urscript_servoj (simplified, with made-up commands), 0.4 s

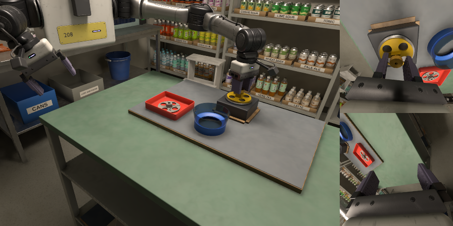R joints 81 69 -76 130 92 -70 79, 421 -235 203, 20 39 -90, -26 -86 -44, 94. L joints 85 33 -88 56 87 -87 -166, 682 316 116, 0 0 -100, -15 -99 0, 37. Torso joints 379. Base. Camera 1090 -397 468, -64 57 -51, 66 75 2
right: servoj([1.4221, 1.1983, -1.3281, 2.2774, 1.6050, -1.2267, 1.3841])
right: rq_move(0)
left: servoj([1.4802, 0.5757, -1.5351, 0.9700, 1.5175, -1.5133, -2.8951])
left: rq_move(154)
set_torso([0.379])
set_base([0.000, 0.000, 0.0000])

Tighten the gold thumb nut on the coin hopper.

right: servoj([1.4262, 1.1976, -1.3255, 2.2771, 1.6102, -1.2308, 1.3849])
left: servoj([1.4859, 0.5770, -1.5419, 0.9725, 1.5216, -1.5128, -2.4220])
set_torso([0.377])
